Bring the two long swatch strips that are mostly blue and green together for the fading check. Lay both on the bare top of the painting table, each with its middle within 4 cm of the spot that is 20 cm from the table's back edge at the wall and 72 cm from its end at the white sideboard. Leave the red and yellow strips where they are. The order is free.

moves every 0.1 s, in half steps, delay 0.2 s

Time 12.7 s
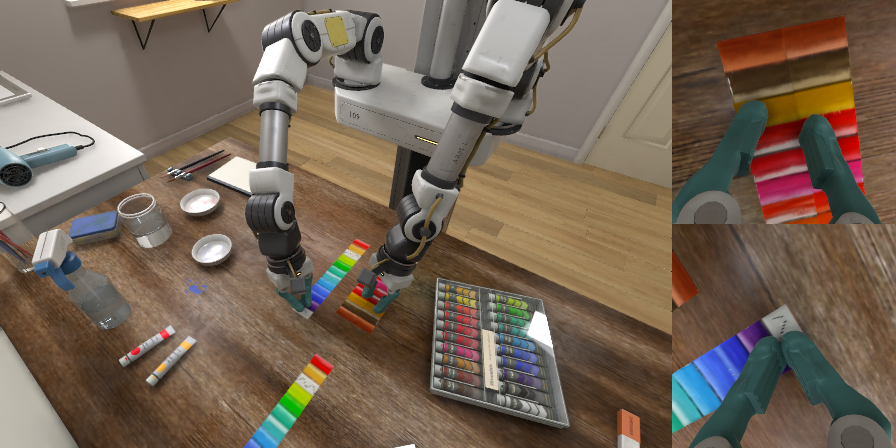C544 R483634334521594472420500440000e481540413 L516634335469594483452500588022e559514366

R482446520 L489466563500490500500
R469442530 L485474581500486500500
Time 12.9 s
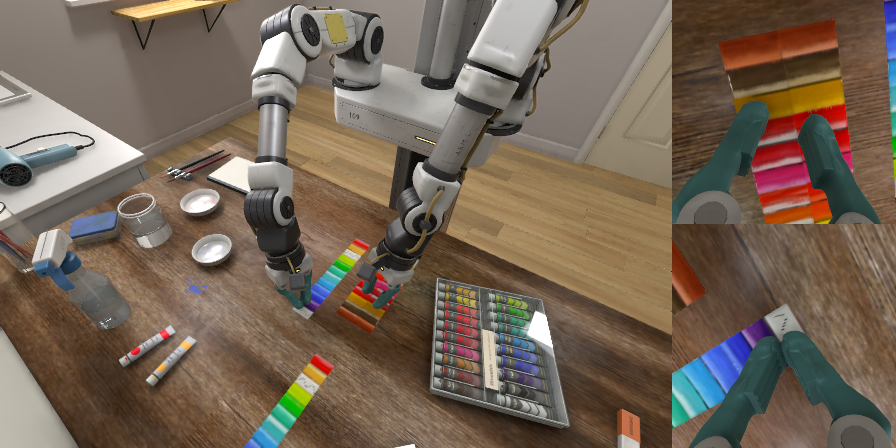C544 R483631334521594472420500440000e480537415 L516630337469594483451500587012e559510369

R464442536 L485482592500484500500
R463450538 L485492596500482500500
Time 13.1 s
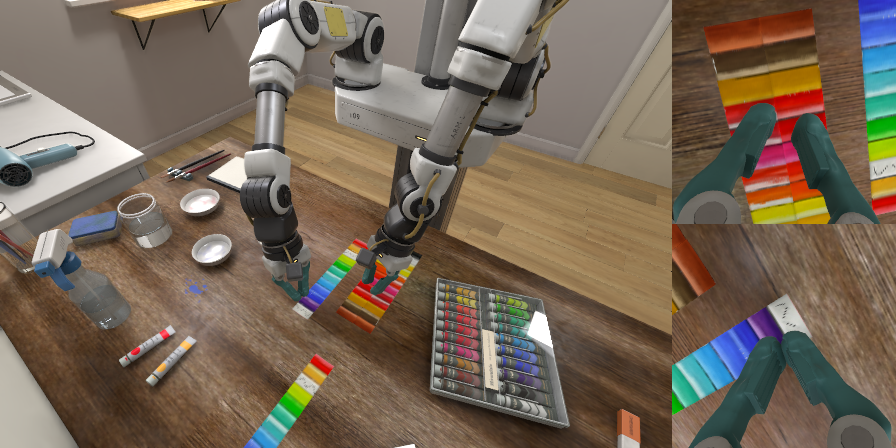C544 R481625336521594472420500440000e478532417 L515627344470594482448500585008e553506378

R467460534 L485500596500484500500
R475472526 L487510586500486500500
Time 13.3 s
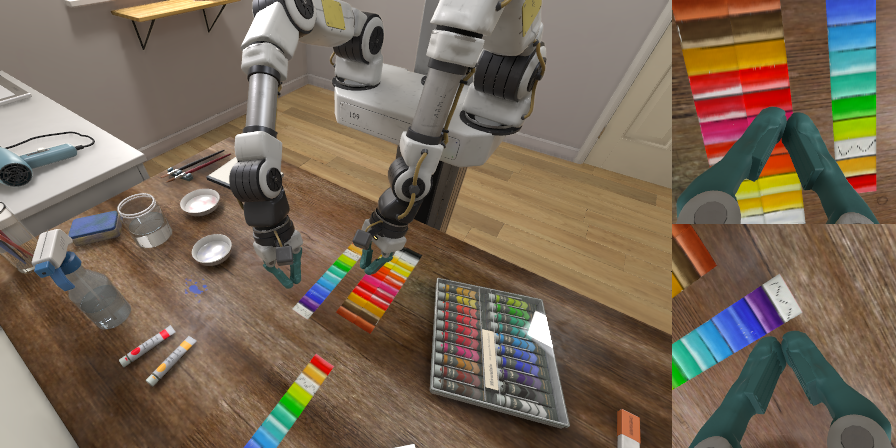C544 R478621339521594471420500440000e477529419 L514626351470594480444500583000e549505383

R481482518 L490516572500488500500
R491490509 L493520550501492498500
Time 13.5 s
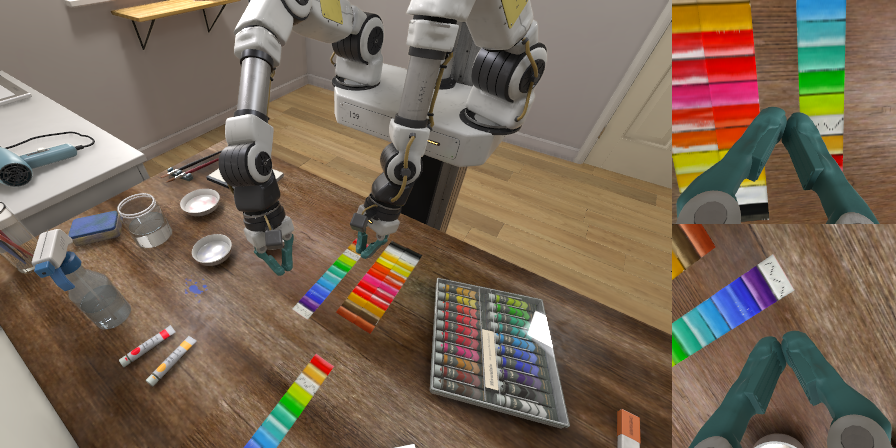C544 R474617343521593471420500440000e476526423 L512626360472593479439500579000e543503393

L495518531500494500500
R502498501 L500512515
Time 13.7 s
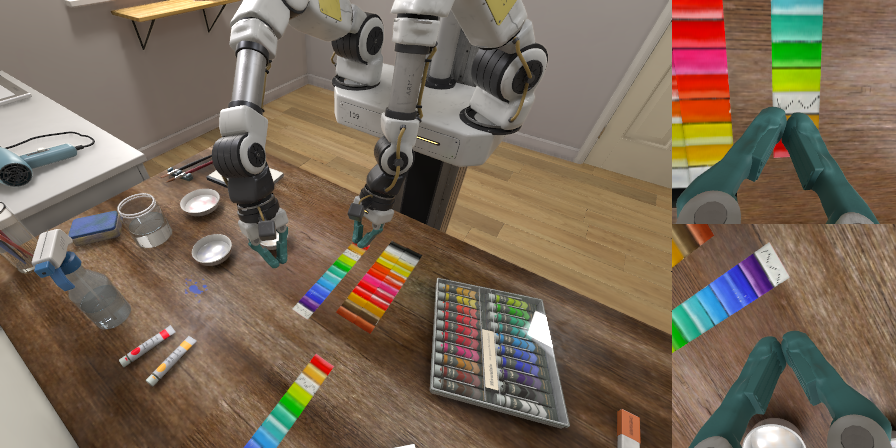C544 R472615345521594472420500440000e475524424 L511627368473593477436500577000e539504401

hold
L502500501
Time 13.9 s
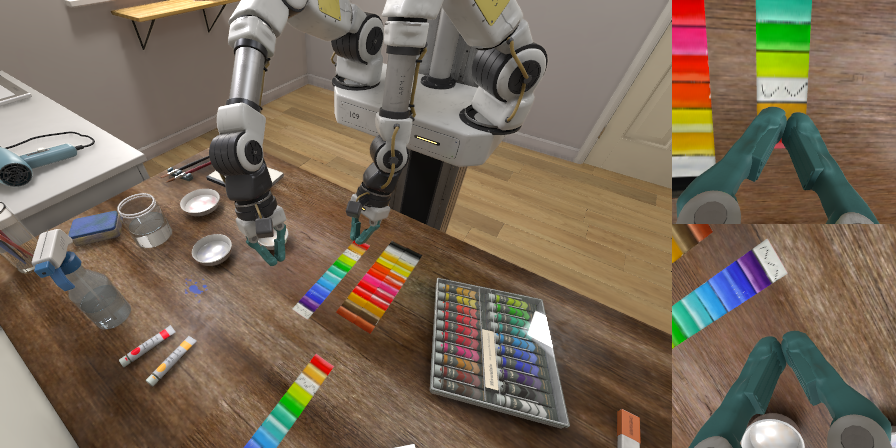C544 R472614345521594472420500440000e474524425 L511629371473594477434500575000e536506405

hold
hold
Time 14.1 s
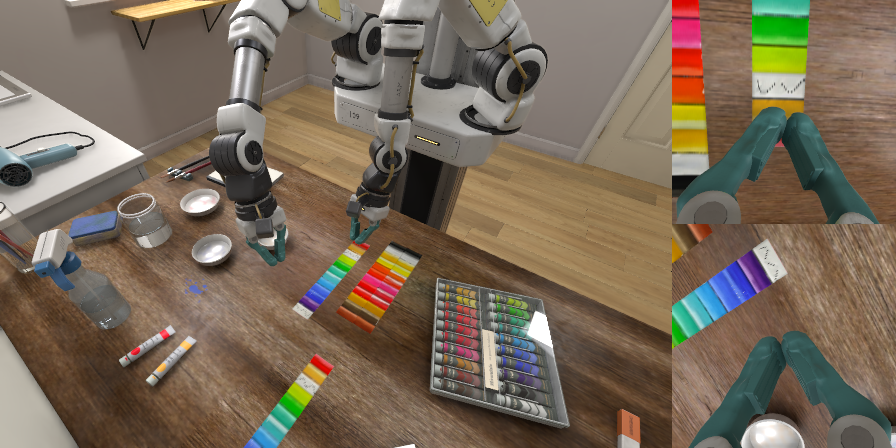C544 R472614345521594472420500440000e474524425 L511630372473594477434500575000e536507405

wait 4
R503498499 L502508501
L502518501
L502524501
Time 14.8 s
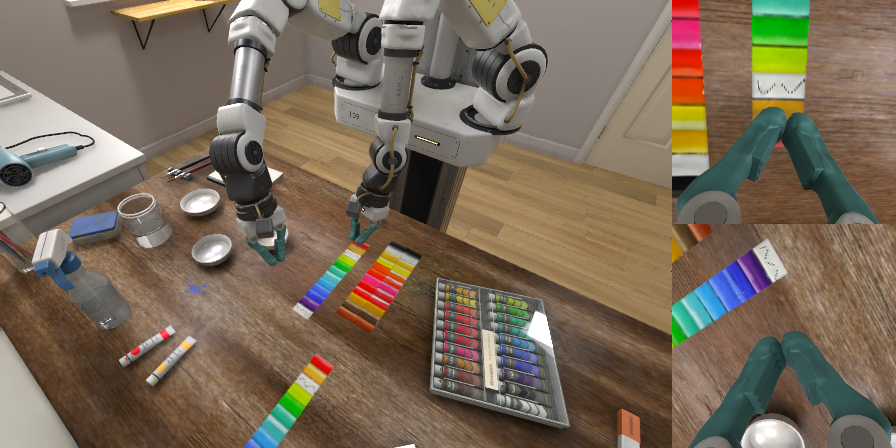C544 R472614345521594472420500440000e475524425 L511630371473594477434500575000e536507405

L504522502e478524505
L504518502e481520507
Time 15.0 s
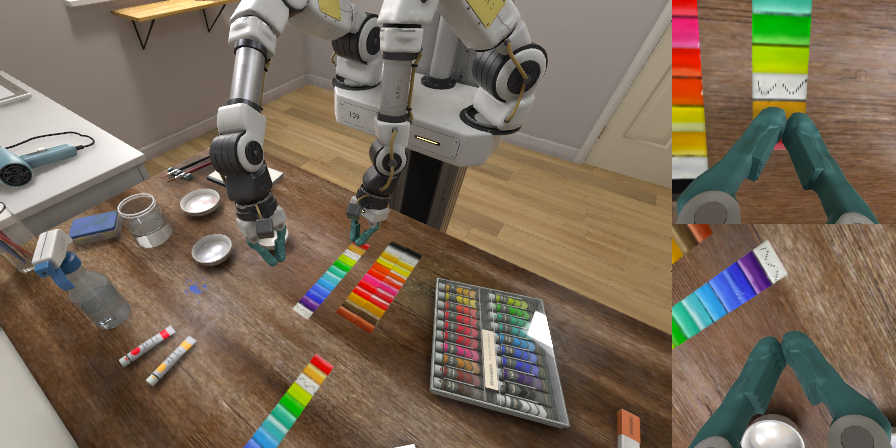C544 R472614345521594472420500440000e475524425 L511632371473593477434500575000e535508404

L502512501e488516503
L502508501e494510499
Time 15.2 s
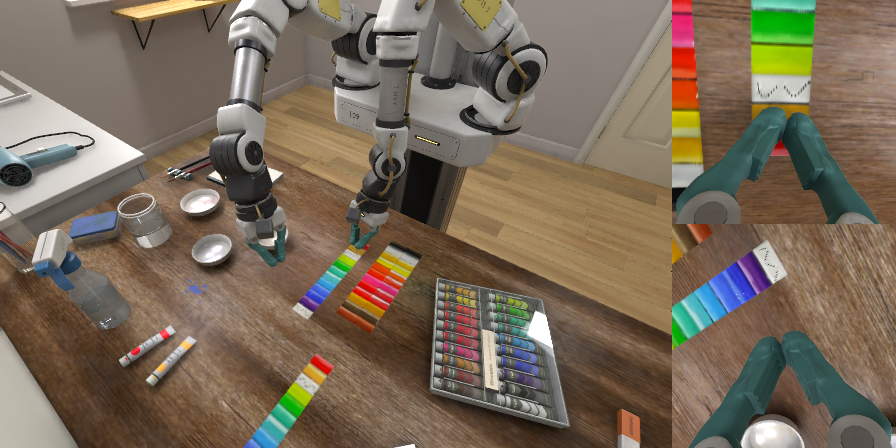C544 R472614345521594472420500440000e475524425 L511635371473594477434500575000e532511405

Le496504498
hold
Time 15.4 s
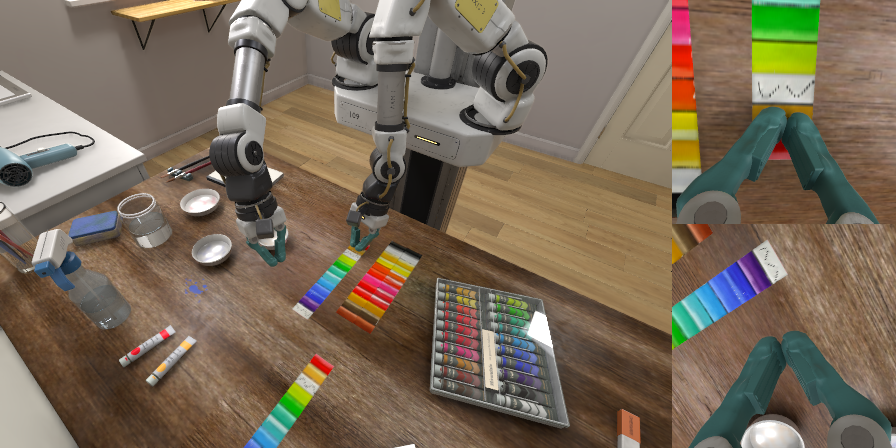C544 R472614345521594472420500440000e475524425 L511636371473594477434500575000e531512405

L500504500
hold
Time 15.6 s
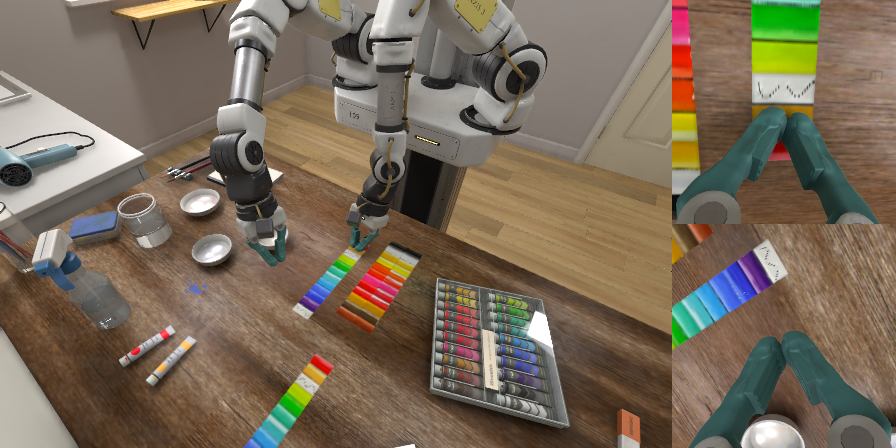C544 R472614345521594472420500440000e475524425 L511636371473593477434500575000e531512405

hold
hold
L497502497
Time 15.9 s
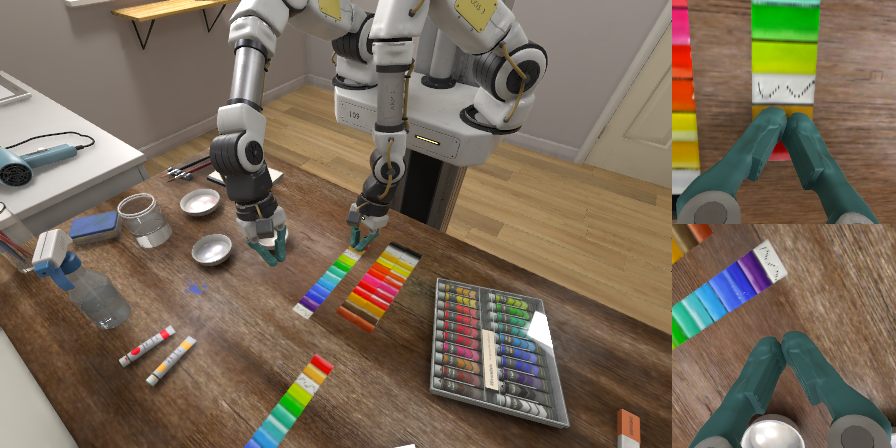C544 R472614345521594472420500440000e475524424 L511636371473593477434500575000e531512405

L492502488
L482502472
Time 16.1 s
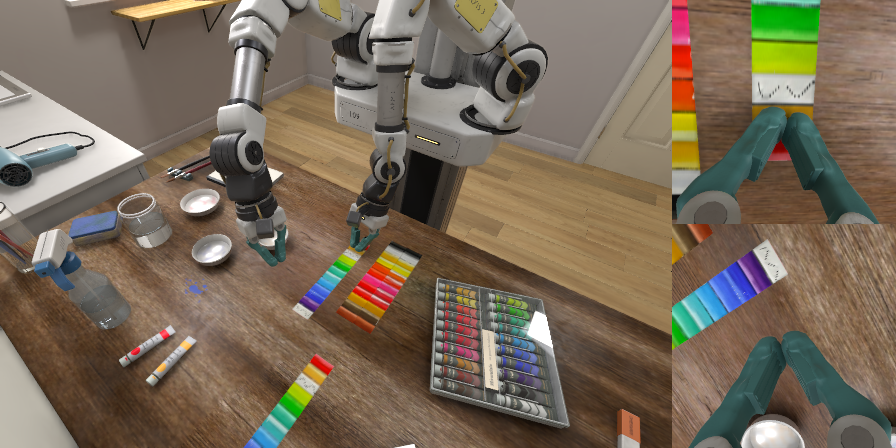C544 R472614345521594472420500440000e475524424 L511636371473594477434500575000e531512405

L473502457
L462502437
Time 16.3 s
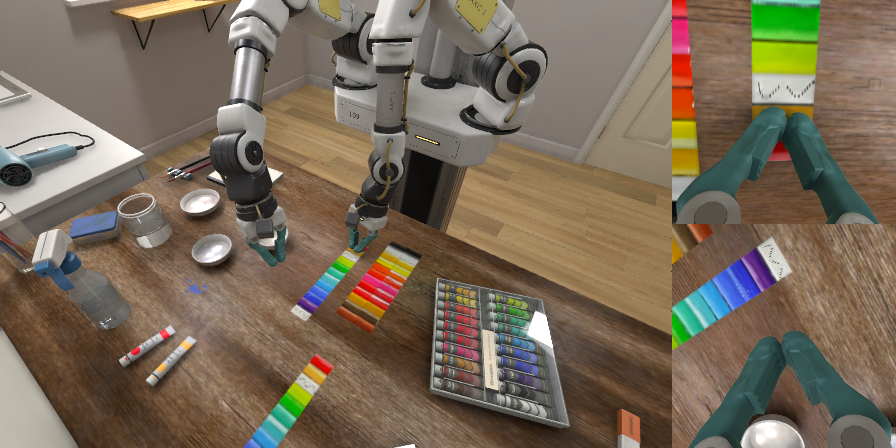C544 R472614345521594472420500440000e475524424 L510636370473593477434500575000e531512404

L455502425
L452502417
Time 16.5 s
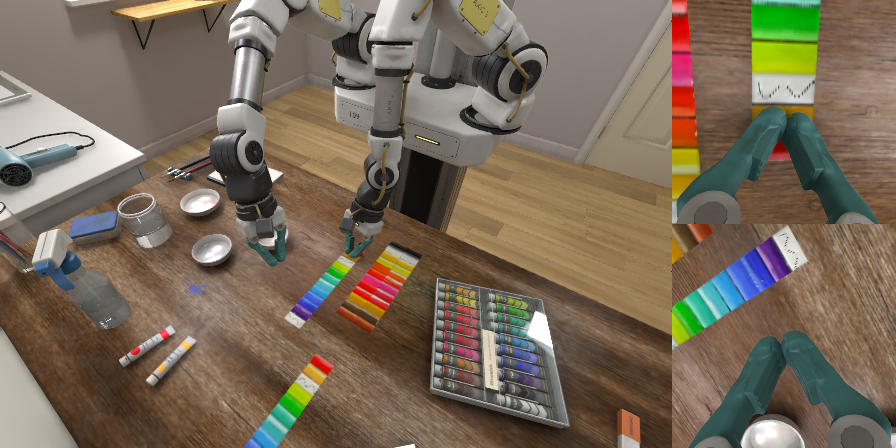C544 R472614345521594472420500440000e475524425 L506636364473594477434500575000e532513398

L450502416
L450502416
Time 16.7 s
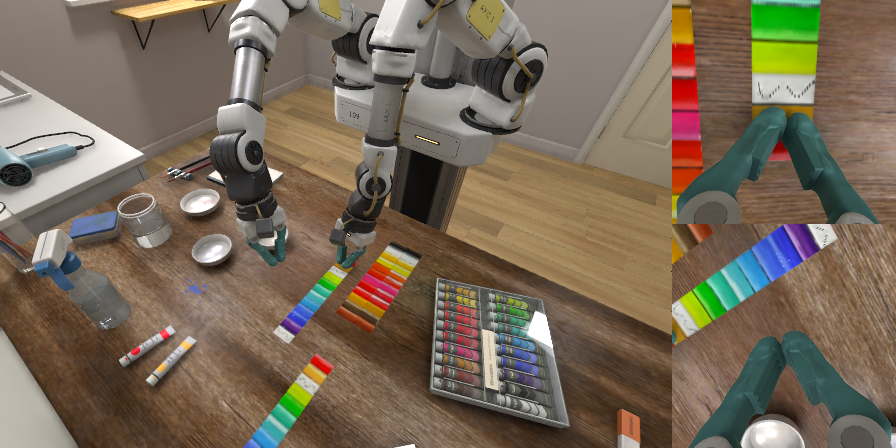C544 R472614345521594472420500440000e475524425 L502636358473594477434500575000e533514394

L450502416
L454502416
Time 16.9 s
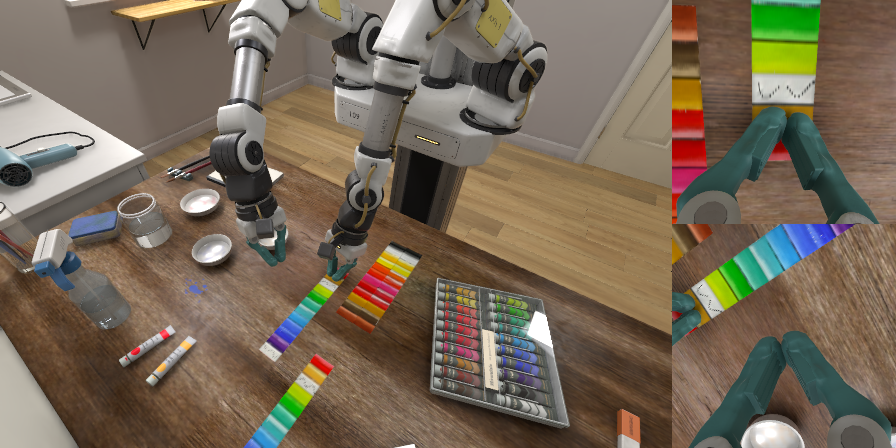C544 R472614345521594472420500440000e475524425 L497636350474594477434500575000e535516387

L458500418
L463502417
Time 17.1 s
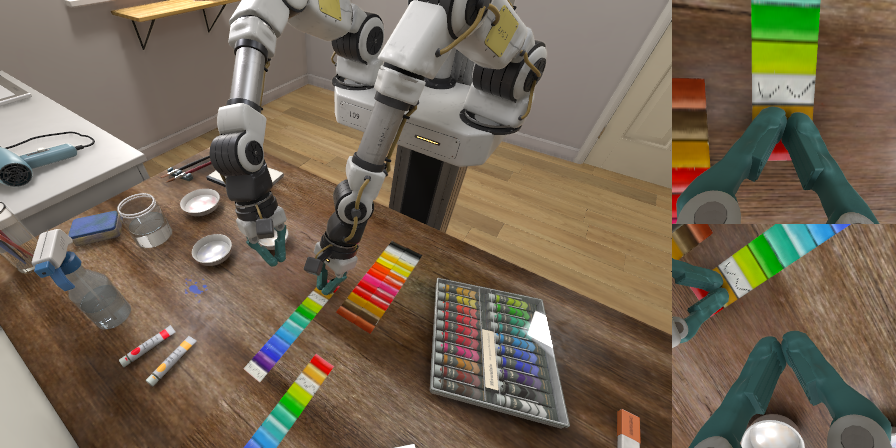C544 R472614345521594472420500440000e475524425 L491636339474594477434500575000e539521375

L468502415
L475502414
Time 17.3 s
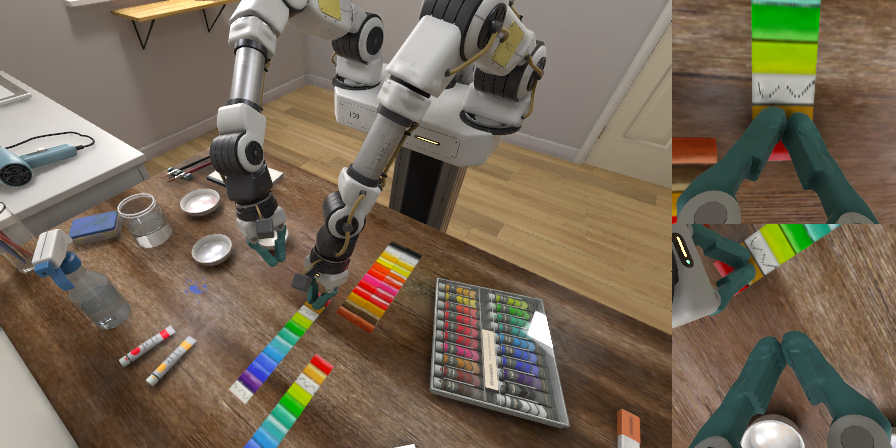C544 R472614345521594472420500440000e475524425 L487636331474594477434500575000e542526369

L479502416
L484502429498502499500
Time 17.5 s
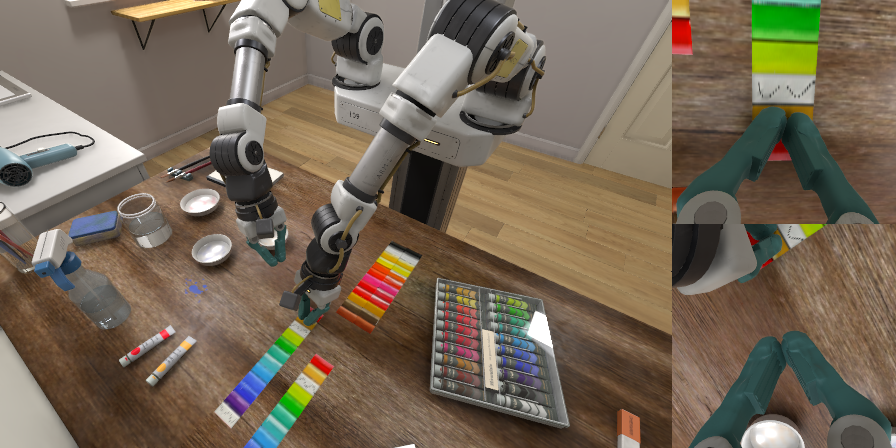C544 R472614345521594472420500440000e475524425 L484636325474594477434500575000e543528367

L491502448
L495502467
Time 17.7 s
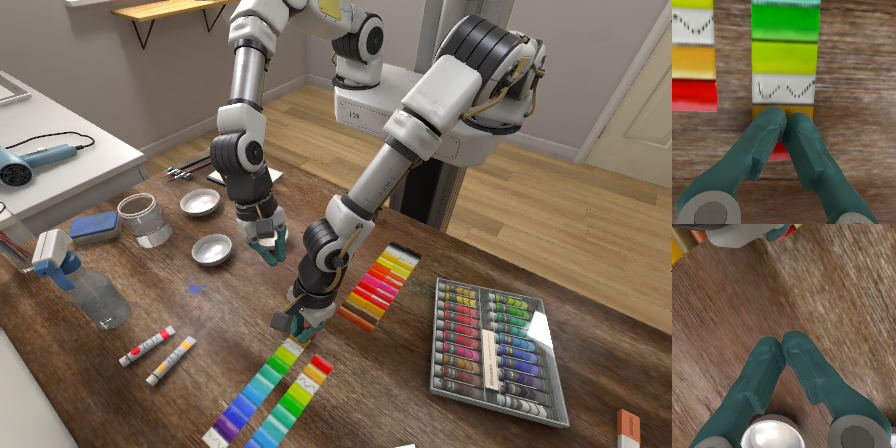C544 R472614345521594472420500440000e475524425 L482636317474594477434500575000e545534362

L498502479499500502500
L500502491
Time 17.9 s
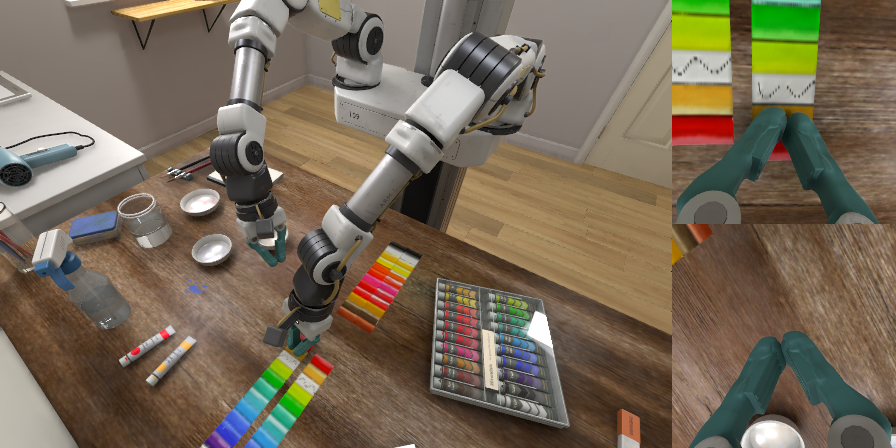C544 R472614345521594472420500440000e475524425 L481636312474594477434500575000e546540360

hold
hold
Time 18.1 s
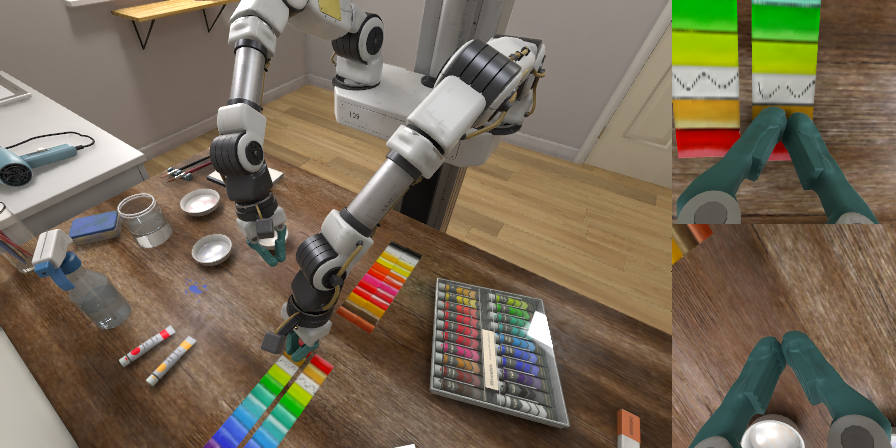C544 R472614345521594472420500440000e475524425 L481636311473594477434500575000e546541360

R501500503500500500540 L500494500
R501500503500500500540 L502484501500500500540
R501498503500500500540 L504472502500500500540
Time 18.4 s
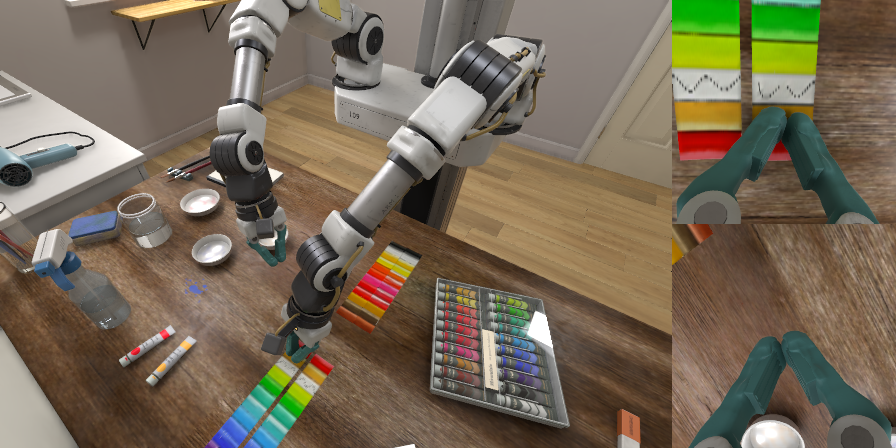C544 R472615345521594472420500440000e475524425 L481636310473594477434500575000e547541360

R501496503500500500540 L506460505500500500540
R501496503500500500540 L518448508500500500540
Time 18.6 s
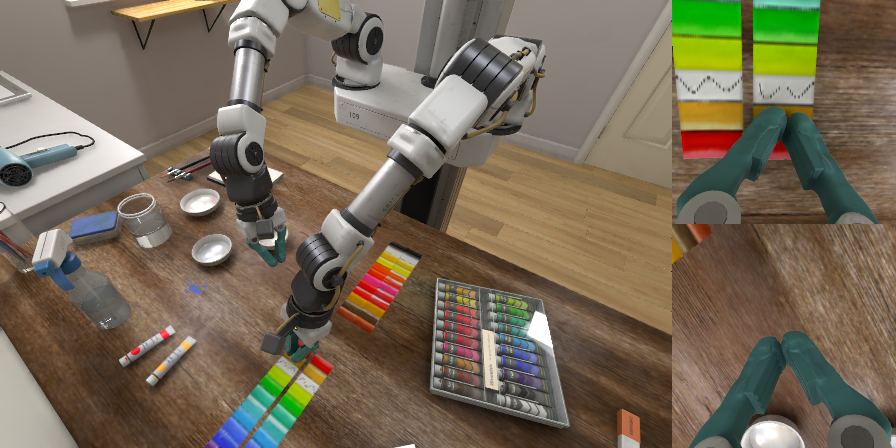C544 R472615345521594472420500440000e475524425 L481633310473594477434500575000e547539360

R502498501500500500540 L530438511500500500540
R502498501499500502532 L545432516500500500532
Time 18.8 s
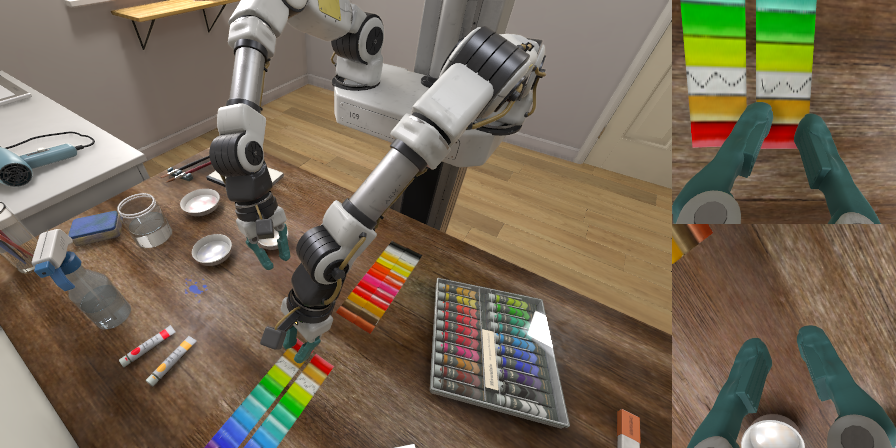C544 R472614345521594472420500440031e475523425 L482630311473594477434500575029e548537360

L553432519
R501498503 L557438519
